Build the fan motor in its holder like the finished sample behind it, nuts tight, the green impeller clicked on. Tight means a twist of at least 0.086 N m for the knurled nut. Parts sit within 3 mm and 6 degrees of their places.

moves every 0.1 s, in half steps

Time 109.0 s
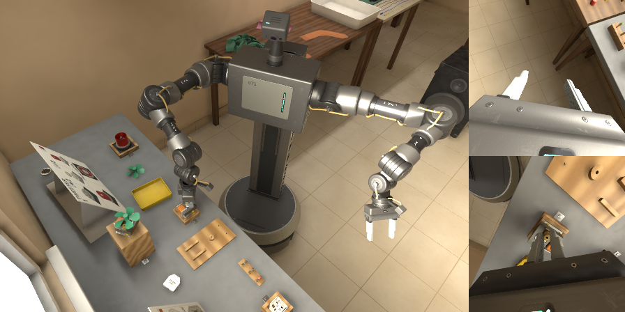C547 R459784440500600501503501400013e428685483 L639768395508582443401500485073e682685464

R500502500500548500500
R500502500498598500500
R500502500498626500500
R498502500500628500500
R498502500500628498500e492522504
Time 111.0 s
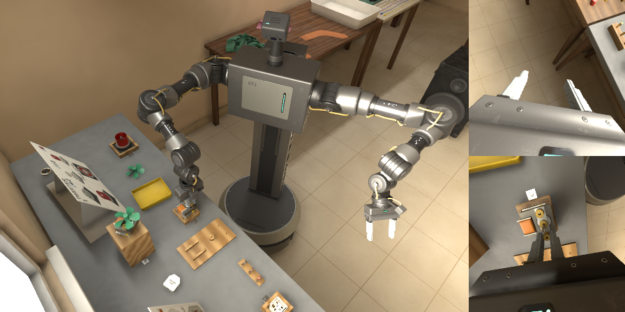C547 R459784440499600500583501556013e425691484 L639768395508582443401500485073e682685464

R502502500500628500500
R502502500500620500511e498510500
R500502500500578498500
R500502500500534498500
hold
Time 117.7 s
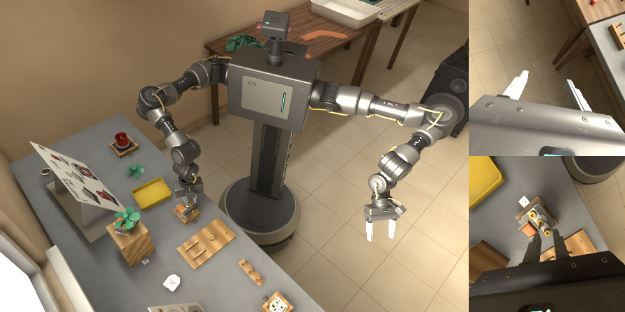C547 R458780440500600500591500541024e426685484 L639768394508582443401500485073e682685464

R502478500500372500500
R500492500500372500500
R498500500502374500500e514472496
R498500500500374500500
R500498500500372500500
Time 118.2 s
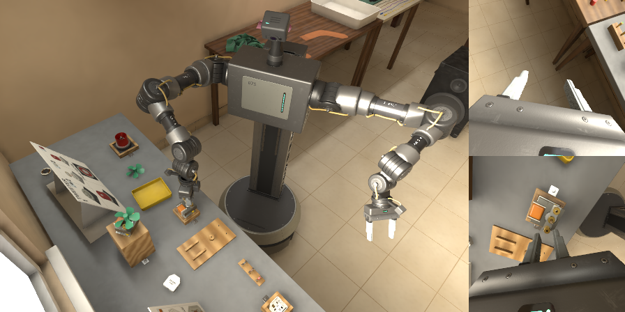C547 R459777440500600500516500599024e429677484 L639768394508582443401500485073e682685464

R500500502500372500500e504490500
R500500500500372500500
R498500500500374500500e500498500
R500498500500374500500
R500500500500374500500e496504502
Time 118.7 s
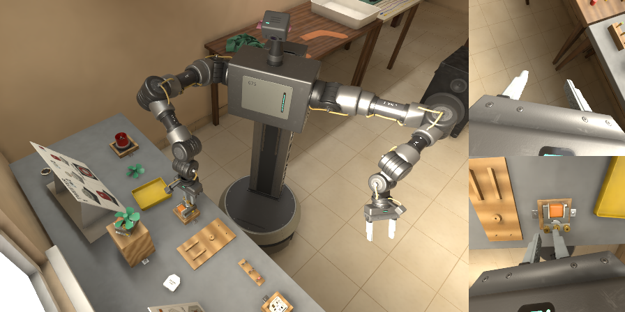C547 R459777440500600500414500551024e430675484 L639768394508582443401500485073e682685464

R500500500500370500500
R500500502500372500500e496504502
R500498500500372500500
R500502500500372500500e498504500
R500514500500372500500e498512498
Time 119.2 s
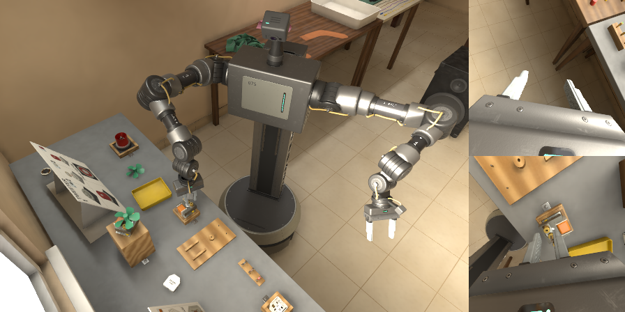C547 R459777440500600500416500445024e430675484 L639768394508582443401500485073e682685464

R500528502500374500500e496524496
R498538500500372500500e498528494
R498536500500378500476e500524494
R500524500500420500500e504514494
R500508500500466500500e504506496
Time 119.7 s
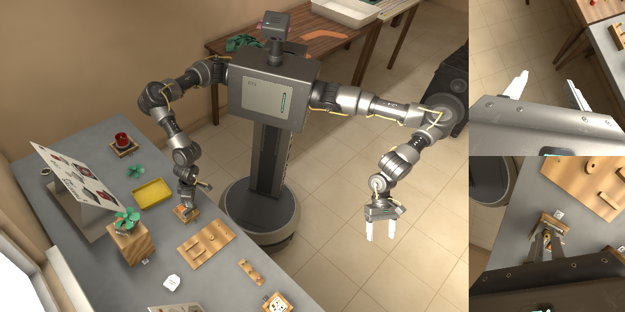C547 R458784440500600500499500400014e430680483 L639768394508582443401500485073e682685464

hold
R500502500500508500500
R502502500500550500500
R502502500500596500500
R500502500500624498500
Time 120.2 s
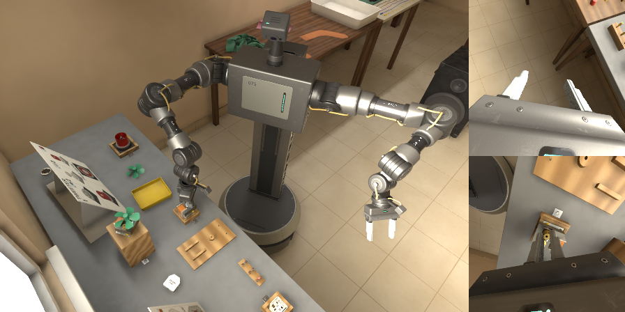C547 R459784440499600500472500404013e429682483 L639768394508582443401500486073e682685464

R500502500500628498500
R500502500500628500500
R500502498500630500500
R500502498500632500500e494524502
R500502498500630500500
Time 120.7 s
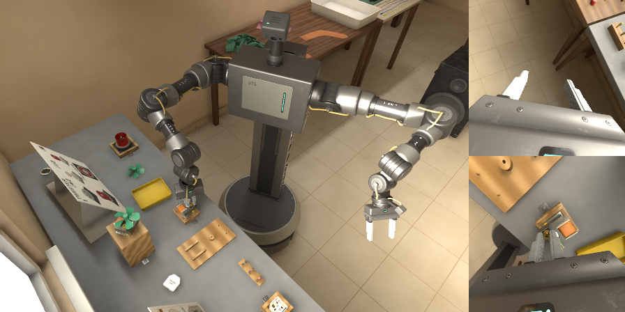C547 R459784440500600500402500480013e426689484 L639768395508582443401500485073e682685464

R500502500500632500500e492516504
R498502500500630500500e496506502
R498502500500630500500e500500500
R498502500500630500500e500500500
R498502500500630500500e498500502
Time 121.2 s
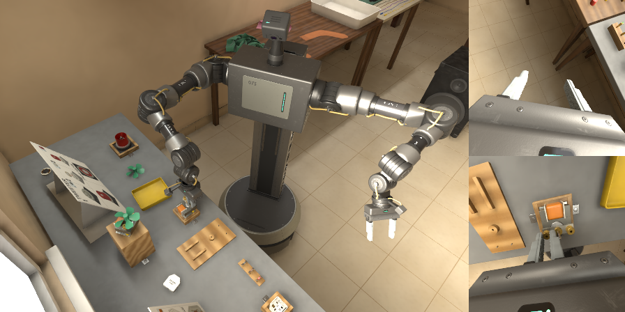C547 R459784440500600500431500572013e425691484 L639768395508582443401500485073e682685464

R496502500500628500500e502498500
R496502500500630500500
R496502500500628502500e502502498
R496502502502628500500e502500498
R496502502502628500500e502494498
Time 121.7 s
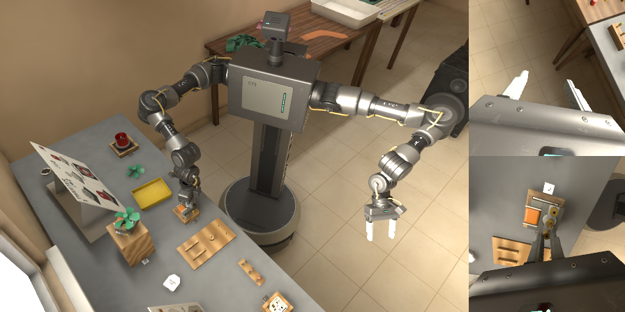C547 R459784439500600500543500591013e425691484 L639768394508582443401500485073e682685464

R496502502500630500500
R498502502500630500500e502500500
R498502502502628500500
R498502502502620500511e498508500
R498502502500580500500
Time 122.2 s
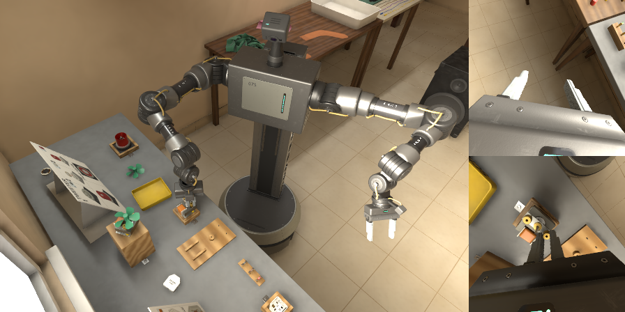C547 R459784439500600500599500514013e425693484 L639768394508582443401500485073e682686464

R498502502500534500500
hold
R502498500
hold
hold
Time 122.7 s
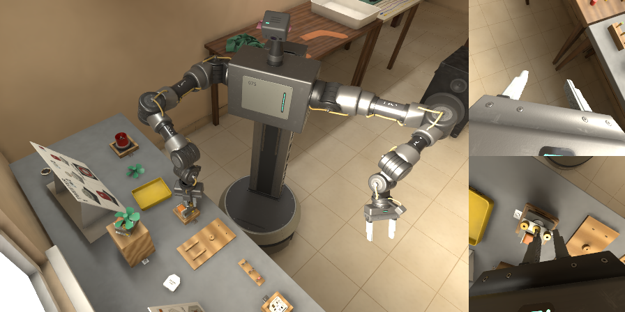C547 R459785440500600500599500489024e425693484 L639768394508582443401500486073e682685464

hold
R500484500500452500500
R500468500500402500500
R500460500500376500500e506444502
R500466502500374500500
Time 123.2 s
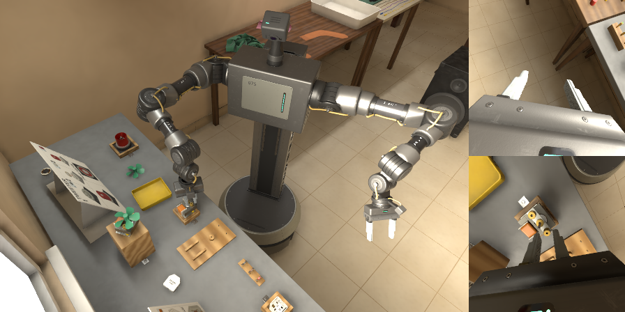C547 R459780440500600500591500541024e425687485 L639768394508582443401500485073e682685464

R500478502500374500500
R500490500500372500500
R498500500500374500500e512474496
R500500500500374500500
R500500500500374500500
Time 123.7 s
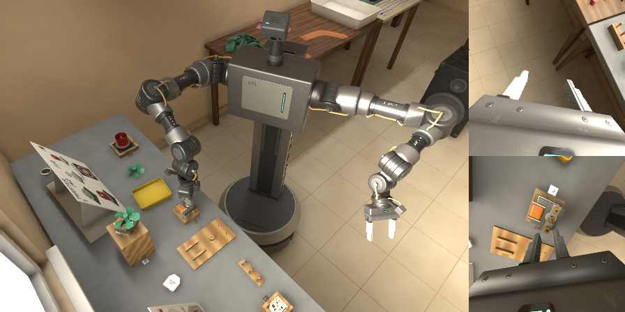C547 R459777440500600500518500598024e427679484 L639768394508582443401500485073e682685464

R500498500500372500500e516472496
R500500500500374500500
R500500500500374500500e506492498
R500500502500374500500
R498500500500374500500e496504502
